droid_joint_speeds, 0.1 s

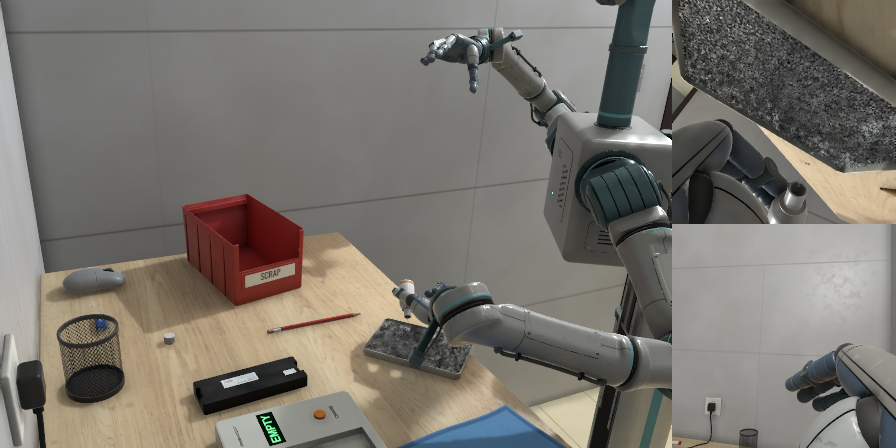R joints 118 96 105 136 -30 -42 32, 356 -103 387, 8 83 -55, 75 31 59, 93, tips 15 -10 122, 21 103 119, 4 105 123, -13 105 119, -28 101 98. L joints 152 131 40 112 88 108 -49, 416 318 67, 71 -70 -3, 56 54 63, 16, tips 15 -29 123, 23 -57 122, 7 -62 124, -8 -29 64, -17 -31 56. Torso joints 781. Camera 409 1259 576, 13 -92 -38, -99 -15 3

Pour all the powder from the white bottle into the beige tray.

[0.01, 0.00, 0.01, 0.00, 0.01, -0.01, 0.01, 0.00, 0.000, 0.000, 0.000, 0.000, 0.000, 0.000, 0.000, 0.000, 0.000, 0.000, 0.000, 0.000, 0.000, 0.000, 0.000, 0.01, 0.15, 0.02, -0.05, 0.18, -0.02, -0.01, 0.99, 0.000, 0.000, 0.000, 0.000, 0.000, 0.000, 0.000, 0.000, 0.000, 0.000, 0.000, 0.000, 0.000, 0.000, 0.000, -0.004]
